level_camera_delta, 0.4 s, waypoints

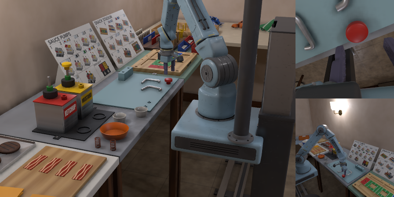R 89 619 1860, 0 100 0, 58 0 82, 55. Base. Camera 688, 0 38 93, 100 1 0

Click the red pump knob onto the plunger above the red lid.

R499548503500500500500 B500500500
